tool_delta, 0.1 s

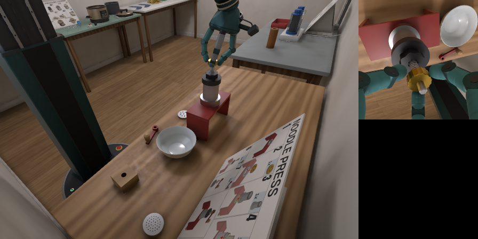R 101 250 607, -27 96 -8, -92 -28 -28, 33, tips 0 -26 152, 22 13 153, -20 12 152. Base. Camera 526, -3 64 77, 100 5 0

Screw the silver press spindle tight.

R500501500501510468509t500496500i504502499m496503500 B500500500
